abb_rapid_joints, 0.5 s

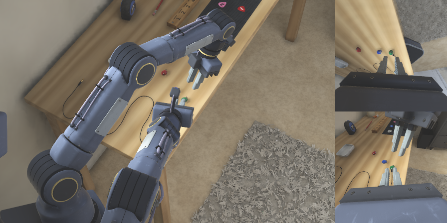R joints -56 78 0 64 33 -1 134, 425 442 66, 36 74 -56, 90 -43 1, 10. L joints 23 53 -13 43 -12 97 -11, 484 500 74, -37 -12 -92, 30 -95 1, 21. Torso joints 437. Camera 250 -393 1334, 9 54 -84, 97 -23 -4
T_ROB_R: MoveAbsJ [-56.2,78.1,0.0,64.2,33.2,-1.2,134.3], vmax, fine, tool0;
T_ROB_R: g_MoveTo 9.9;
T_ROB_L: MoveAbsJ [23.2,53.0,-12.9,42.9,-11.9,97.0,-11.0], vmax, fine, tool0;
T_ROB_L: g_MoveTo 20.9;
Set_torso [437.3];

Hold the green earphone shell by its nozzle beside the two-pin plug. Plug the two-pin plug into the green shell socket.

T_ROB_R: MoveAbsJ [-56.1,75.3,0.3,67.2,33.3,-1.2,134.1], vmax, fine, tool0;
T_ROB_R: g_MoveTo 29.9;
T_ROB_L: MoveAbsJ [23.0,53.2,-12.9,39.9,-11.9,100.0,-11.3], vmax, fine, tool0;
T_ROB_L: g_MoveTo 29.9;
